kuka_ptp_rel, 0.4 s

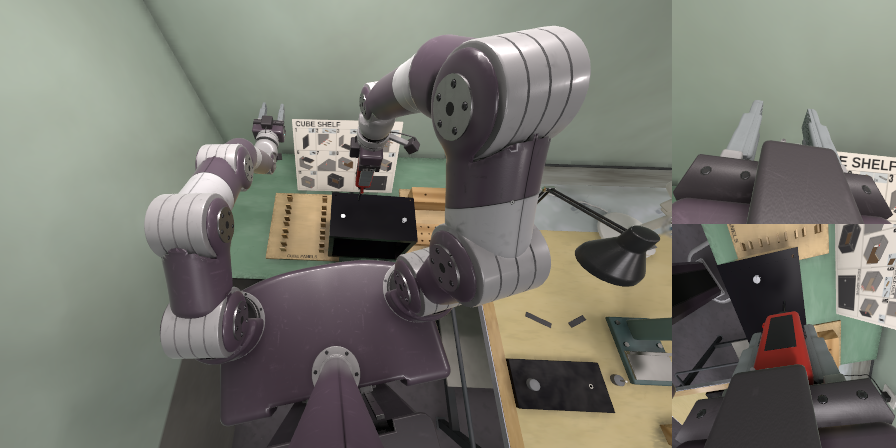R joints -5 -3 31 108 2 43 -73, 377 -157 1212, 2 2 -100, 97 -23 2, 46. L joints -9 52 48 47 -4 -58 -1, 728 70 1154, 98 -22 2, -21 -98 -5, 48. Torso joints 901. Base. Camera 3 -11 1754, 41 -7 -91, -18 -98 0

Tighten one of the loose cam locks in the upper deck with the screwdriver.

R: PTP_REL {A1 -8.55, A2 -2.64, A3 0.67, A4 4.25, A5 1.06, A6 -2.77, A7 7.75}
R: GRIP(36.9)
L: PTP_REL {A1 -0.01, A2 1.12, A3 -0.31, A4 -0.70, A5 0.01, A6 -0.09, A7 -0.02}
SET_torso({t1 4.8})
